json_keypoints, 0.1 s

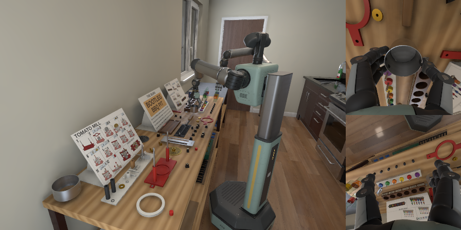R 472 -206 265, 0 1 -100, -25 97 0, 126, tips 0 -75 145, 23 74 147, 0 74 147, -23 74 147. L 601 21 88, 0 0 -100, 87 50 0, 73, tips 0 45 145, 23 -39 146, 0 -45 147, -23 -38 147. Base. Camera -591 1334 676, 70 -61 -36, -65 -76 1
{"right": {"points": [471.4, -206.2, 385.3, 490.5, -276.2, 265.0, 453.3, -134.9, 265.6], "thumb": [0.0, -75.3, 145.1], "index": [23.0, 73.7, 146.7], "middle": [0.0, 73.7, 146.7], "ring": [-23.0, 73.7, 146.7]}, "left": {"points": [600.8, 20.7, 208.0, 641.3, 44.1, 88.1, 560.7, -2.0, 87.9], "thumb": [0.0, 45.4, 144.9], "index": [23.0, -38.7, 146.5], "middle": [0.0, -45.1, 146.5], "ring": [-23.0, -38.4, 146.5]}, "base": [0.0, 0.0, 0.000]}

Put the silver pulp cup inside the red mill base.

{"right": {"points": [471.2, -205.4, 385.5, 490.3, -275.3, 265.2, 453.1, -134.0, 265.8], "index": [23.0, 73.6, 146.8], "middle": [0.0, 73.6, 146.8], "ring": [-23.0, 73.6, 146.8]}, "left": {"points": [580.6, 52.1, 235.2, 614.3, 71.6, 115.2, 546.7, 33.0, 115.2], "thumb": [0.0, 10.8, 137.0], "index": [23.0, -19.7, 143.5], "middle": [0.0, -19.7, 142.7], "ring": [-23.0, -19.3, 143.6]}}
